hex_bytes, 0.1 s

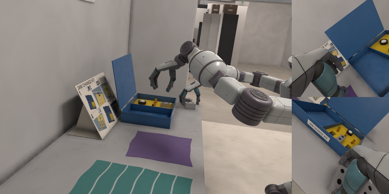R 373 547 1868, 7 100 0, -100 7 -5, 87, tips 21 4 153, 34 112 154, 9 112 155. L 115 334 1394, -9 100 3, 93 9 -36, 50, tips 21 -23 153, 34 -93 154, 9 -93 155. Base. Camera 598, 2 27 96, 100 -8 0

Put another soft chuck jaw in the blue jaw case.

8008008008008008005448008218008007D88008007DF80080080080080080080093C800800800800800800800800800800800800
